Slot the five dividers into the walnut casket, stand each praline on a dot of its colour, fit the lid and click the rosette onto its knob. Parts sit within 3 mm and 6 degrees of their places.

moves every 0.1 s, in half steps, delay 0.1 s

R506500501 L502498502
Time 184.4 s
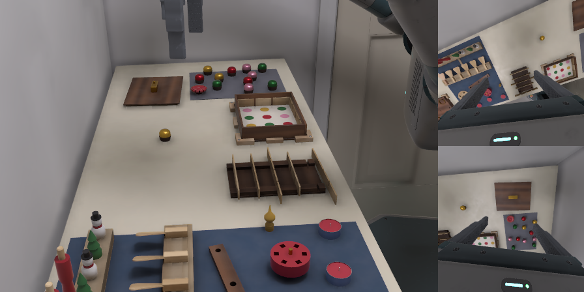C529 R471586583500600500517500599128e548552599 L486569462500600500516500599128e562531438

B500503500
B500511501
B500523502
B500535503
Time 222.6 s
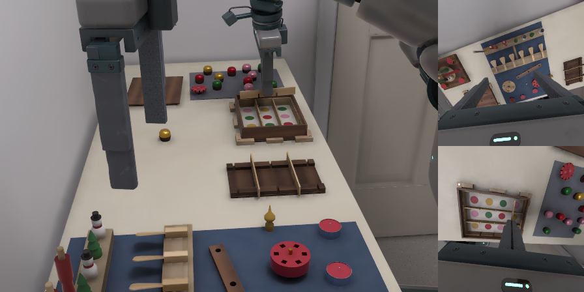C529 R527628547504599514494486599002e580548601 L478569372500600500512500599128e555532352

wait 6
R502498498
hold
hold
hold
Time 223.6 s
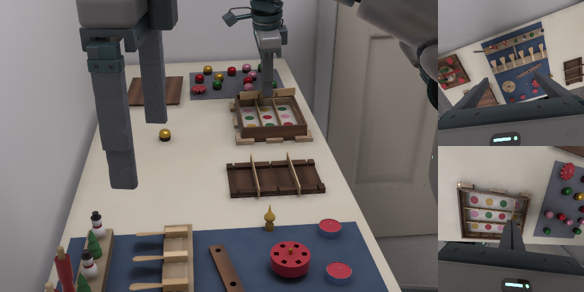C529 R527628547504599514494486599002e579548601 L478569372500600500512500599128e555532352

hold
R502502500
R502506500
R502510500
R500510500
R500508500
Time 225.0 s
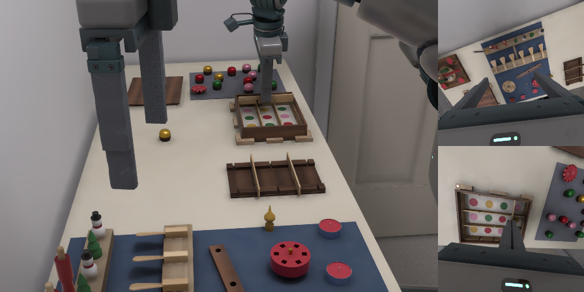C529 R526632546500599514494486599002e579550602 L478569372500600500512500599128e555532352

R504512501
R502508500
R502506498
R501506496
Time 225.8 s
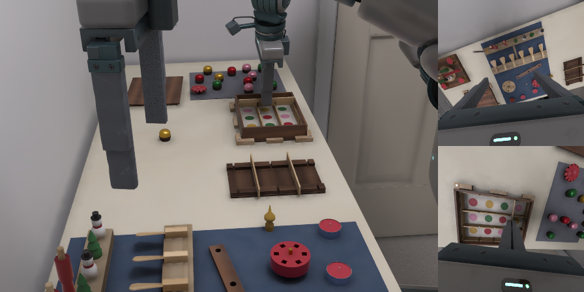C529 R526634546499599515494485599002e578550601 L478569372500600500512500599128e555532352

R504502487
R504502485
hold
hold
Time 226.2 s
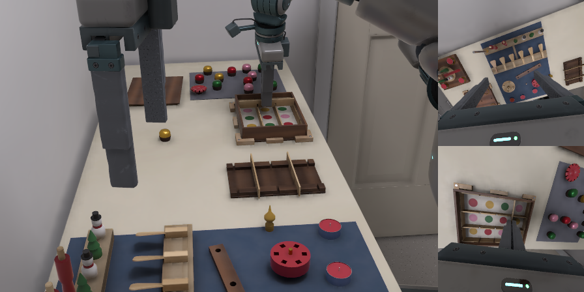C529 R526634546499599516494484599002e577549600 L478569372500600500512500599128e555531352

hold
R504502487490500500500
R503502491486500500500
R503502495482500499500
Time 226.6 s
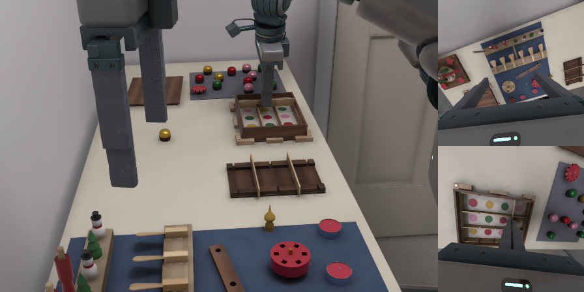C529 R526634546499599516494484599002e577549600 L478569372500600500512500599128e555531352

R504502497480500499500
R502502502480500499500
R502506502484500499500
R502510502486500500500
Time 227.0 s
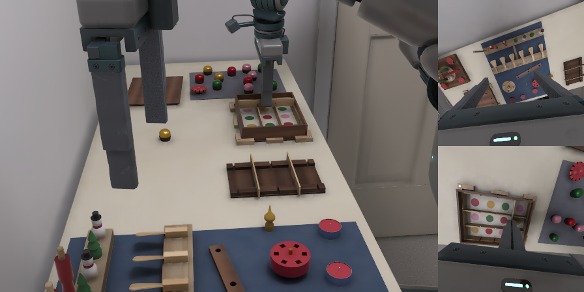C529 R526634546499600505494495600002e581555606 L478569372500600500512500599128e555532351

R502514502490500500500e509516515
R502518502
R502518502
R502518502
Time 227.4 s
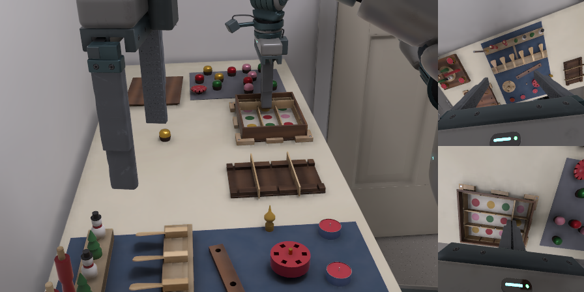C529 R526636546499600500494500600002e583557608 L478569372500600500512500599128e555531351

R502518502
R502520502
R502518502
hold
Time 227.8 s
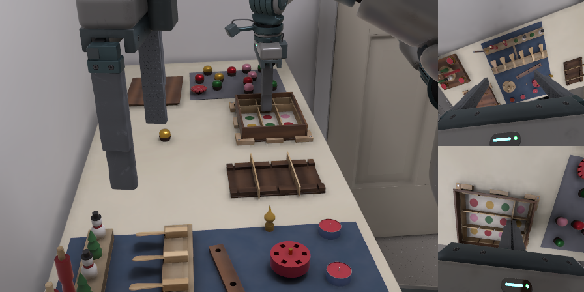C529 R526639546500600500494500600002e582558609 L478569372500600500512500599128e555531351

hold
R502504502
R502500502
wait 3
R502500502500500500518
hold
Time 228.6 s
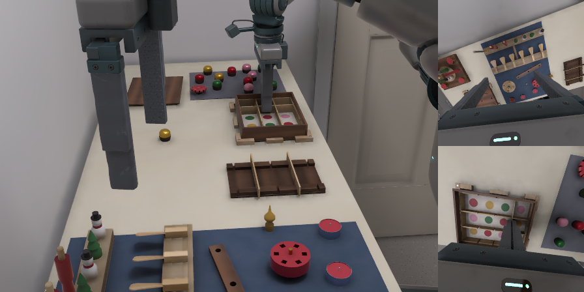C529 R526639546500600500494500600002e582558609 L478569372500600500512500599128e555531352

hold
hold
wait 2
R500486500
R502472500
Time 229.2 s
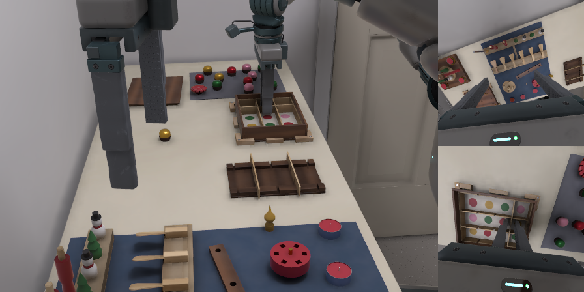C529 R526639546500600500494500600020e582558609 L478569372500600500512500599128e555531352

R502454498
R501444494500496500500
R496442466500484500500e487464472
R491446433500466500500
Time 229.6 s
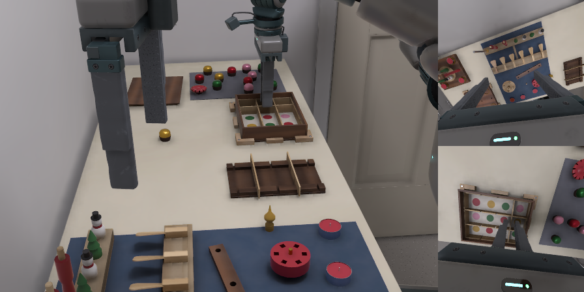C529 R526633546500600500494500600020e584556609 L478569372500600500512500599128e555531352

R487462397500446500500
R484478375500432500500
R483490369500424500500e409472416
R483496371500422500500e411480413
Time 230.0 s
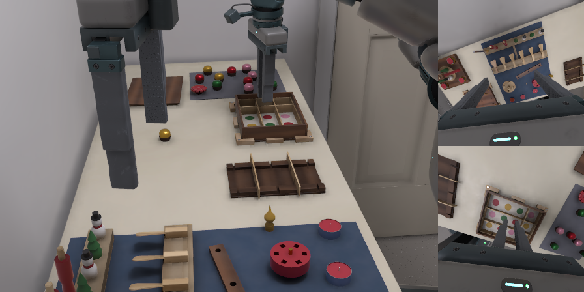C529 R524626533500600500469500595020e576550600 L478569372500600500512500599128e555531351

R484498377500422500500e415486415
R484500381500422500500e419496416
R485500383498420500500e421502416
R485500383498420500500e423508413
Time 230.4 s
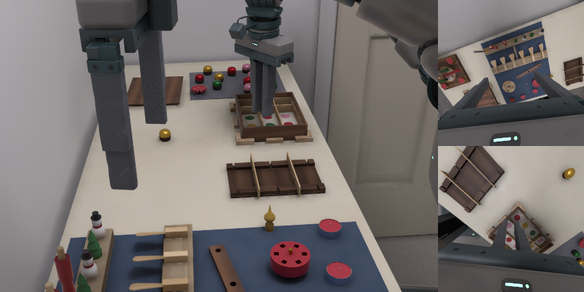C529 R521626512500600501431499573020e561546585 L478569372500600500512500599128e555531351

R484498381498420500500e424510409
R484500377498422500500e425514401
R483502371498424500500e428516394
R483508371498428500500e431522390
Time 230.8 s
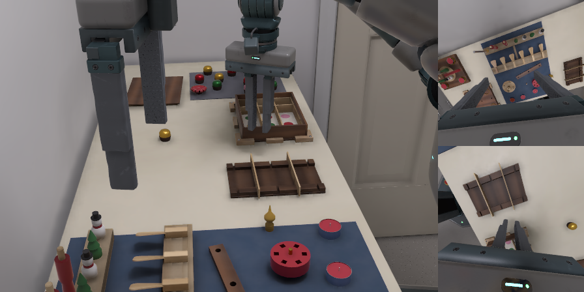C529 R518626492500600501406500535020e549547570 L478569372500600500512500599128e556531351

R486518389498440500500
R490526416498456500500
R496528452498474500500
R498524478
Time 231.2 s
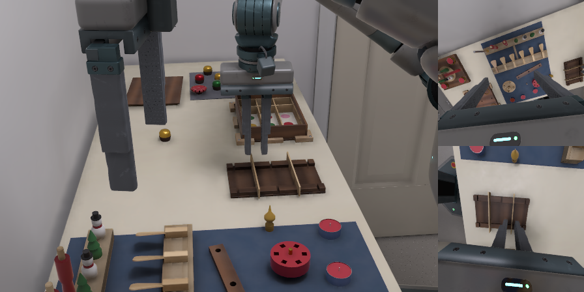C529 R515629472501600500400501497020e538552552 L478569371500600500512500599128e556531351

R501514494
R502506500500500502500
R502502502
hold
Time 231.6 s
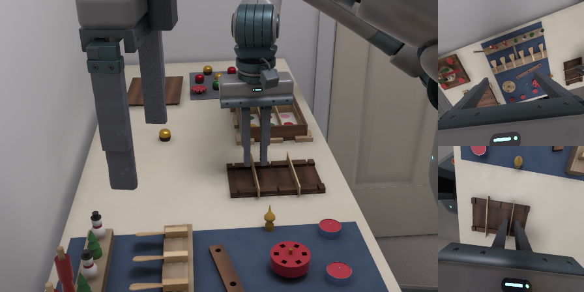C529 R515632470500600500400500494020e537553551 L478569372500600500512500599128e556531351

hold
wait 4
R503498504
hold
hold
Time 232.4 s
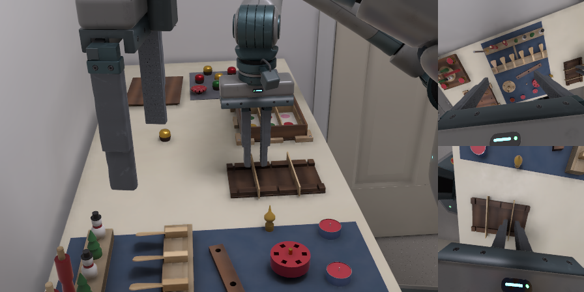C529 R515632470500600500400500494020e537553551 L478569372500600500512500599128e556531351

hold
hold
R502516502
R501534504
R501542504
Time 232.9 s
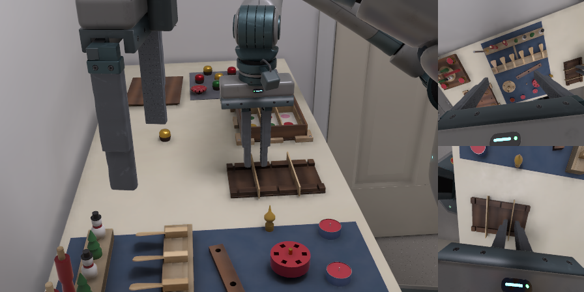C529 R515633470500600500400500494020e537553552 L478569372500600500512500599128e556531351

R501536504
R502522502
R502510502
Re500500500
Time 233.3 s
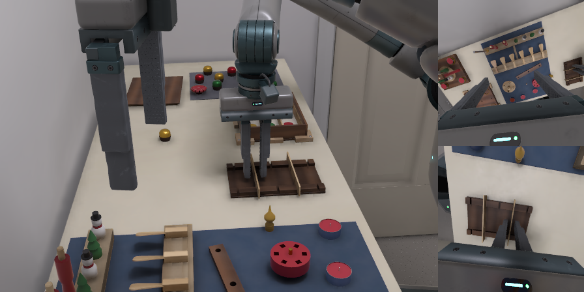C529 R515639471500600500400500494020e535557552 L478569372500600500512500599128e556531351

R502498502498500500480
R502498502
hold
hold
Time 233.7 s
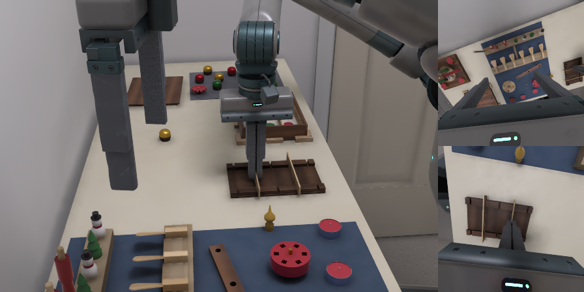C529 R515639471500600500400500494002e535556552 L478569372500600500512500599128e556531351

R502498502
R502490502
R502478502
R502458502
R503444506500504500500
R507430531502522502500e532460519
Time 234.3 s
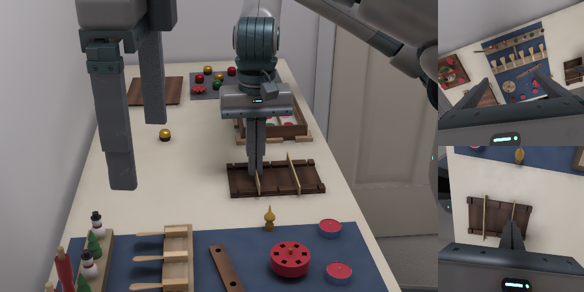C529 R515636471500600500400500494002e536555552 L478569372500600500512500599128e555531351

R512428563504544501500e547448541
R518442596507566503500e561446565
R523462618507578503500e568456578
R525484626509586503500e568466580
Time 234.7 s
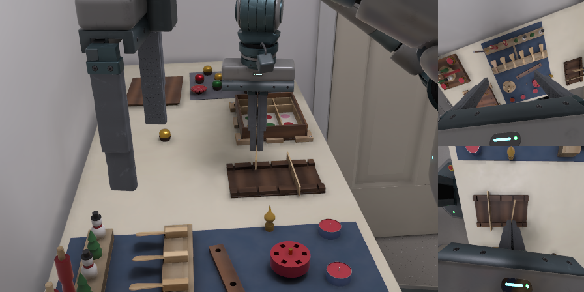C529 R517625481499600502402498519002e546546562 L478569372500600500512500599128e556531351

R524492624509588505500e565472574
R524496620509588505500e564476567
R525498615509588505500e563478565
R525498617509588505500e565482562
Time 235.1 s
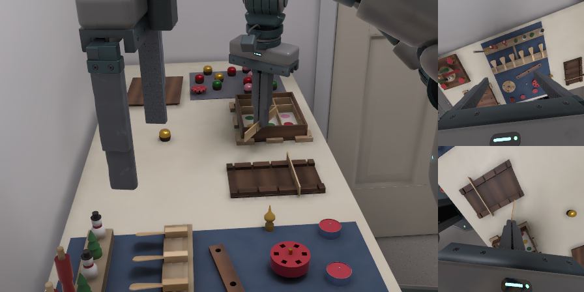C529 R520624499498600506419495559002e554542571 L478569372500600500512500599128e555531351

R526500619509588503500e565488562
R527500627509588503500e570494566
R527504629509584503500e570502568
R525512617509572505500e561508563
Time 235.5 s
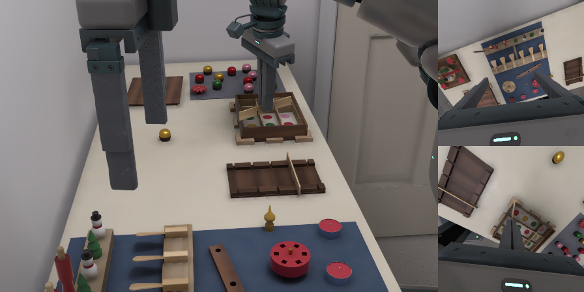C529 R524624518501599511457490590002e566539582 L478569372500600500512500599128e555531351

R521522594507556503500e543514550
R514526559504534501500
R509522529502518500500
R504514510
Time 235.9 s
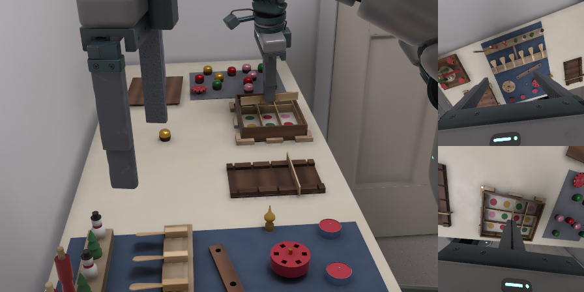C529 R527627535504599513492487599002e575541592 L478569372500600500512500599128e555531351

hold
hold
hold
hold
hold
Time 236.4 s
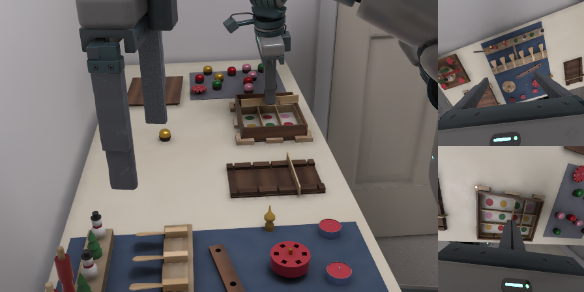C529 R527629536504599514494486599002e575542593 L478569372500600500512500599128e555531351

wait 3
R502498500
hold
hold
R502500500
R502504500500500502500
R504508501
R502510502
R500508502
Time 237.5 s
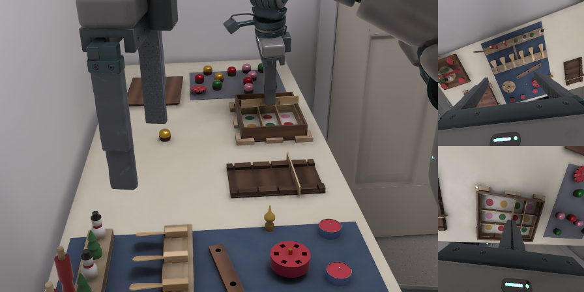C529 R527629536503599514494486599002e575542593 L478569372500600500512500599128e555531351

R496504501
R496504499500500502500
R496504499501498504500
R500506500501498506500
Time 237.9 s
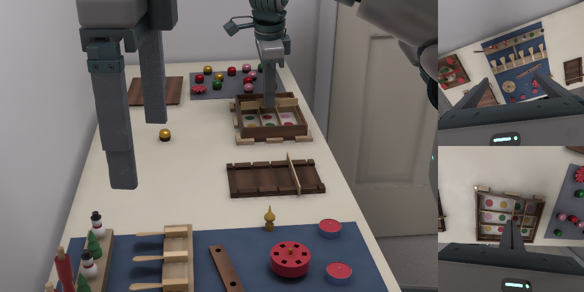C529 R527631536503599514495486599002e574543593 L478569372500600500512500599128e555531351

R502508502499498508500
R504510501
R504512501
R504512499
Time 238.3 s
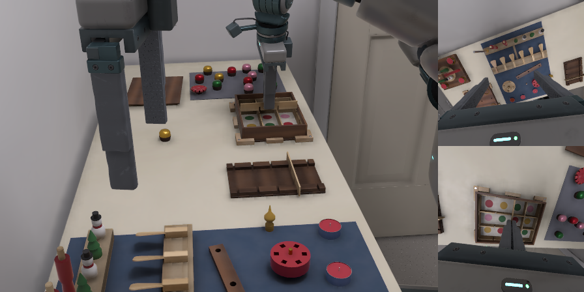C529 R527632536500599514494486599002e575543593 L478569372500600500512500599128e555531351

R504512499
Re487518506
R502506498
R501504496e485524509
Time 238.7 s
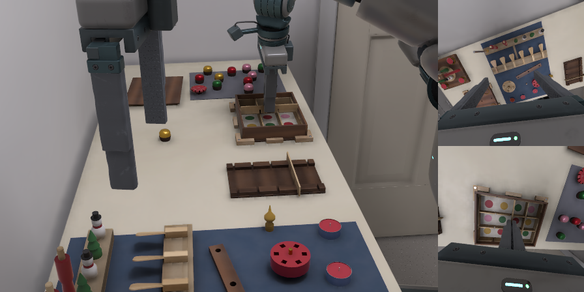C529 R527634536499599514494486599002e574544594 L478569372500600500512500599128e555531351

R503504493
R502504489
R502504489
R502504489
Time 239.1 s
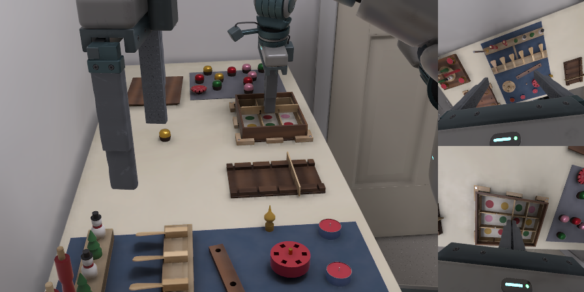C529 R527634535499599515494485599002e572546594 L478569372500600500512500599128e555532352

R502502488
R504502487
hold
R504502487
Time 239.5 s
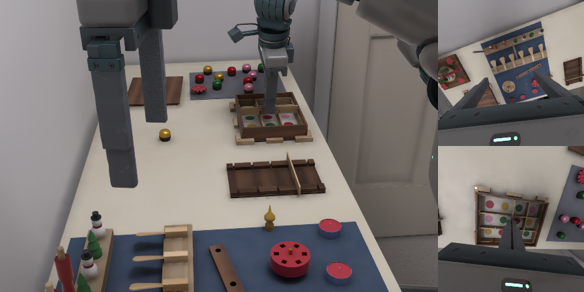C529 R527634535499599516494484599002e571546593 L478569372500600500512500599128e555531352

hold
hold
R502502489492500499500
R503502491486500500500
R503502495482500499500
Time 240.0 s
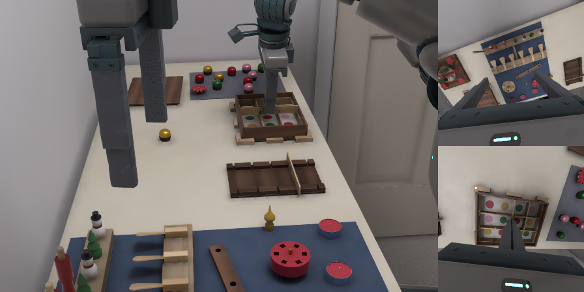C529 R527634535499599516494484599002e572546594 L478569372500600500512500599128e555531352

R502504498478500500500
R502504500480500499500
R502508500482500499500
R502510502486500498500
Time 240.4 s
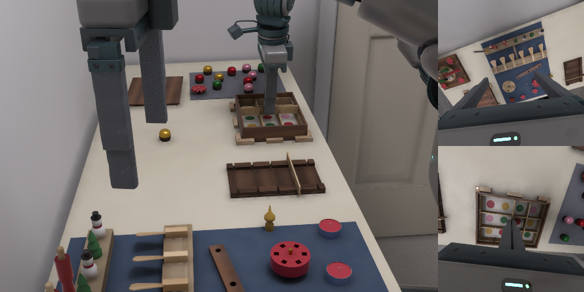C529 R527634535499600506494494600002e575551600 L478569372500600500512500599128e555531351

R502514500
R502518500
R502518500
R502518500
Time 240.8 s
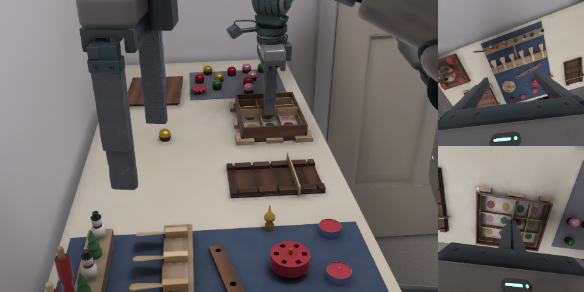C529 R527636535500600501494499600002e576553602 L478569372500600500512500599128e555531351

R502518500
R502518500
R502516500
hold
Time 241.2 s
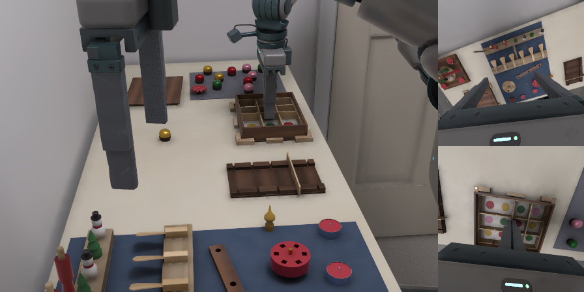C529 R527638535500600501494499600002e575555603 L478569372500600500512500599128e555531352

R502506502
R502500502
R502498502
hold
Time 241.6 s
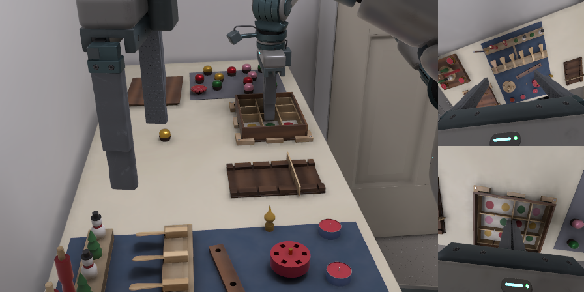C529 R527639535500600500494500600002e575555603 L478569372500600500512500599128e555532352

hold
R502498500500500500518
hold
hold
hold
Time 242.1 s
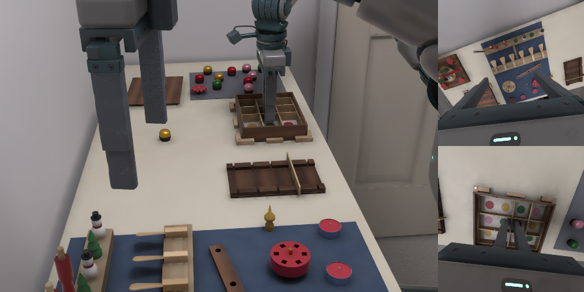C529 R527639535500600500494500600020e575555603 L478569372500600500512500599128e555531352

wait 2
R502486502
R502474502e508488497
R502456500e513480496
R503444493500496500500e511474490
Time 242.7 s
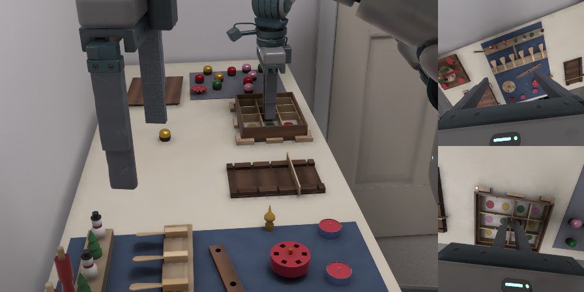C529 R527637535500600500494500600020e576554603 L478569372500600500512500599128e555531352

R506440463500478500500e492470475
R509444430500456500500e468466455
R513462396500434500500e445468438
R515480382500420500500e431474426
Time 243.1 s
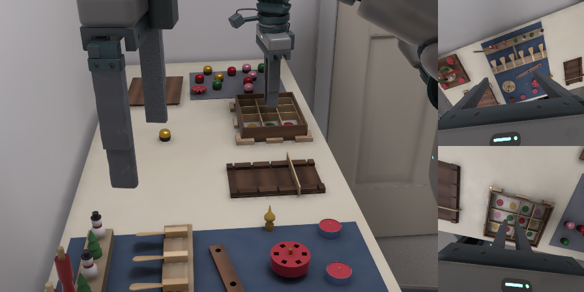C529 R528627529500600500480500598020e576549600 L478569372500600500512500599128e555531352

R515492380500414500500e427482425
R515498384500412500500e427490423
R514498388500414498500e427496425
R514500390498414498500e429502423
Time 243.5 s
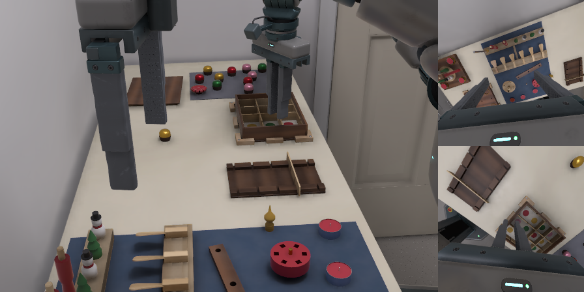C529 R530626509499600501437499578020e565545587 L478569372500600500512500599128e555531351

R514498390498414498500e430504420
R514500388498412500500e431508414
R515502382498412500500e430510404
R515506380498416500500e431514398
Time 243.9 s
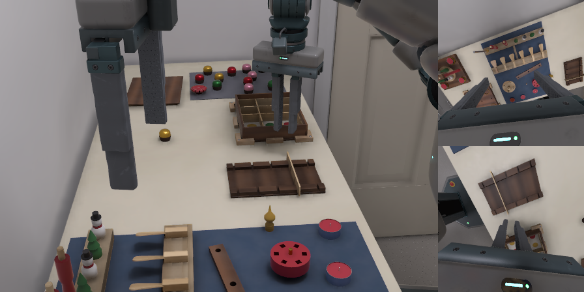C529 R532626489500600501405500532020e551545570 L478569372500600500512500599128e555531351

R514518390498428500500
R512528411498442500500
R509530444498464500500
R504526475
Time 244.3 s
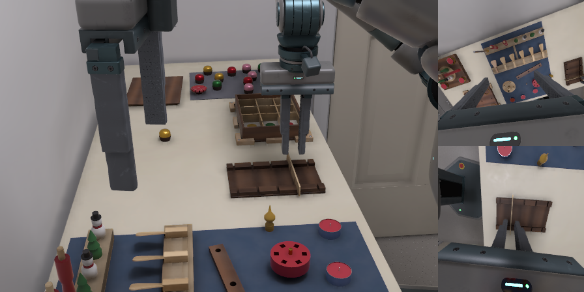C529 R534629473500600501400500499020e543547558 L478569371500600500512500599128e555531351

R503514493
hold
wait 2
R502500502
hold
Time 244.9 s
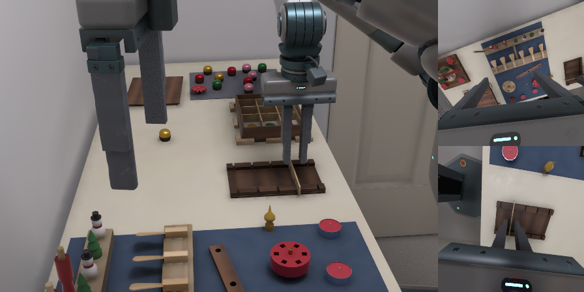C529 R534632471500600500400500494020e540549555 L478569372500600500512500599128e556531351

hold
hold
R500516502
R500534502
R500542502500498500500
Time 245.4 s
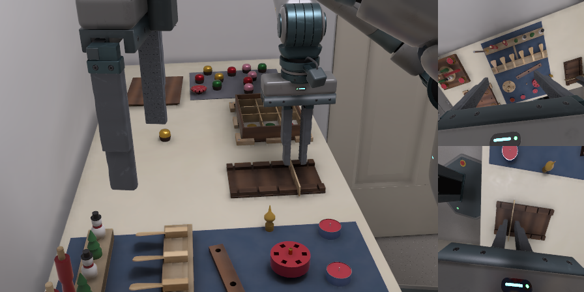C529 R534633471500600500400500494020e540550555 L478569372500600500512500599128e555531351

R500536502
R502522502
Re497502496
hold
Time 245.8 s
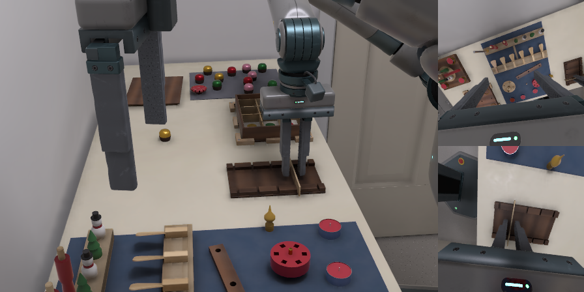C529 R534639472500600500400500494020e538553554 L478569372500600500512500599128e555531351

R500498502500500500480
R500498502
hold
hold
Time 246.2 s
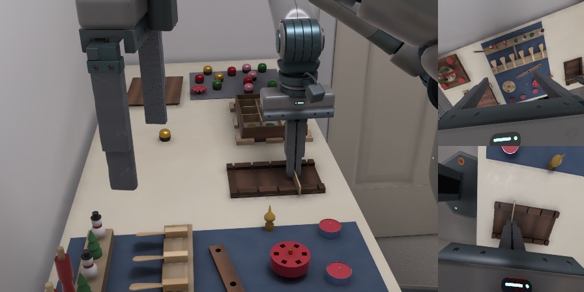C529 R534639472500600500400500494002e538552554 L478569372500600500512500599128e556531351

hold
R502488502
R502478500
R502460500
R503446506500504502500
R498432527502524502500
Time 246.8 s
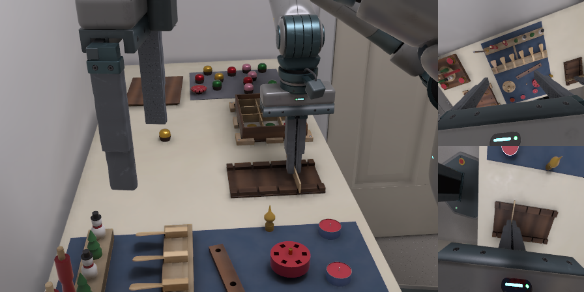C529 R534635471500600500400500494002e539550555 L478569372500600500512500599128e556531351

R495428554505548503500e551452538
R493442580507568503500e561452553
R491462595507580505500e563458561
R492482601509584505500e556470560
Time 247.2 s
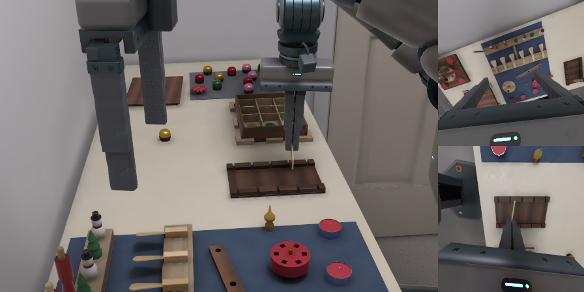C529 R533626478499600502401499514002e546544560 L478569372500600500512500599128e555531351

R492492599509586505500e552476556
R492496597509586505500e551480550
R491496595507584505500e550480546
R494498596507584505500
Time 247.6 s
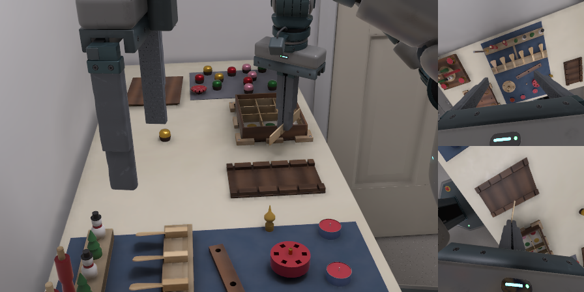C529 R531624494499600507419495559002e555540569 L478569372500600500512500599128e555531351

R494498598509584505500
R493502603509586505500
R491504605509584505500e546496545
R492514597507574505500e540502544
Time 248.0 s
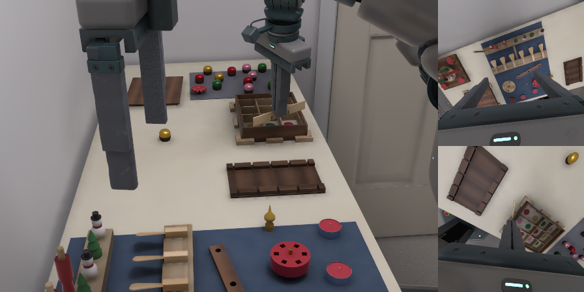C529 R529624512501599512461490592002e565537580 L478569372500600500512500599128e555531351

R496520584507560503500e530506536
R499524555505538503500
R501520528
R500512510
